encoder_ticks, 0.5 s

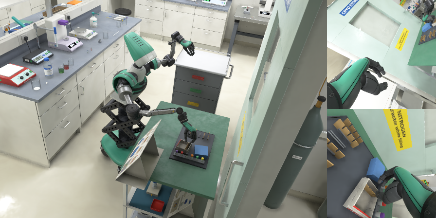R joints 86 51 -63 78 38 -71 16, 696 -406 80, 8 -47 -88, 100 3 8, 20, tips 15 30 124, 24 65 125, 7 64 125, -10 40 65, -21 39 59. L joints 61 66 18 123 84 -94 -3, 424 330 382, 60 6 -80, -70 53 -48, 20, tips 15 -29 124, 24 -65 125, 7 -64 125, -10 -40 67, -22 -39 60. Torso joints 178. Base. Camera 990 -1858 1386, -27 77 -58, 92 39 9
3022,2631,1328,2939,2484,1244,2232,20,15,30,124,24,65,125,7,64,125,-10,40,65,-21,39,59,2747,2795,2256,3449,3001,984,2009,20,15,-29,124,24,-65,125,7,-64,125,-10,-40,67,-22,-39,60,178,0,0,2048

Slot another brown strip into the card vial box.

3116,2380,1294,2729,2492,1195,2228,21,15,29,124,24,65,125,7,64,125,-10,40,66,-21,39,59,2753,2799,2253,3447,3004,984,2010,20,15,-30,124,24,-64,125,7,-64,125,-11,-40,66,-21,-39,60,177,0,0,2048
